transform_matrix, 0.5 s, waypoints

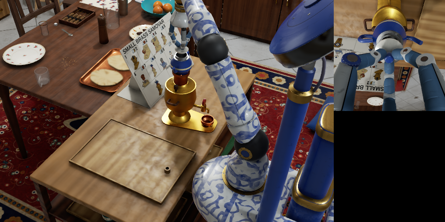R 454 -265 377, 0 0 -100, 43 90 0, 10, tips 0 -14 145, 11 6 145, -11 6 145. Base. Camera -138 959 1209, 36 -67 -65, -88 -48 0
matrix: -0.905 0.426 -0.004 0.454 0.426 0.905 0.003 -0.265 0.005 0.001 -1.000 0.377; gripper: 0.010; thumb: 0.000 -0.014 0.145; index: 0.011 0.006 0.145; middle: -0.011 0.006 0.145
base: 0.000 0.000 0.000

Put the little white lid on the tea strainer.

matrix: -0.905 0.426 0.000 0.453 0.426 0.905 -0.004 -0.265 -0.001 -0.004 -1.000 0.367; gripper: 0.000; thumb: 0.000 -0.005 0.141; index: 0.000 -0.001 0.138; middle: 0.001 -0.001 0.139
